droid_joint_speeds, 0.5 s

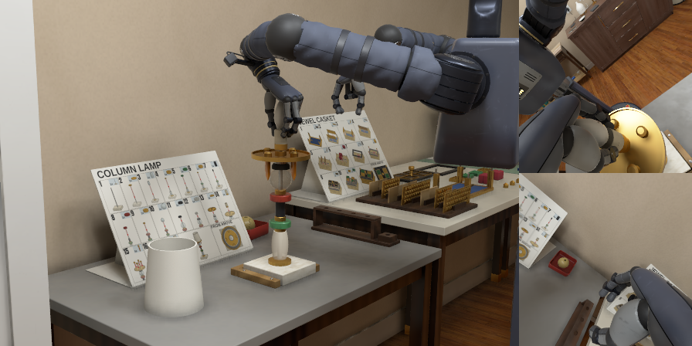R joints 109 59 -89 137 72 -94 87, 433 -208 388, 0 0 -100, 98 -21 0, 44, tips 15 18 125, 24 77 126, 7 77 126, -10 40 66, -22 39 59. L joints 107 19 -106 75 131 -114 -140, 484 123 360, 1 0 -100, 96 -29 1, 22, tips 14 -28 124, 24 -64 125, 6 -66 125, -10 -43 56, -22 -42 51. Torso joints 729. Base. Camera -208 1562 560, 45 -87 -19, -89 -46 0

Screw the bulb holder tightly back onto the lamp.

[0.00, -0.01, 0.00, 0.00, 0.00, 0.00, 0.00, 0.54, 0.000, 0.000, 0.000, 0.000, 0.000, 0.000, 0.000, 0.000, 0.000, 0.000, 0.000, 0.000, 0.000, 0.000, 0.000, -0.01, 0.02, 0.00, -0.02, 0.05, 0.04, 0.12, 0.67, -0.002, 0.051, 0.013, 0.003, -0.030, 0.007, 0.001, -0.028, 0.007, 0.000, 0.000, 0.000, 0.000, 0.000, 0.000, 0.000, 0.000, 0.000, 0.000]
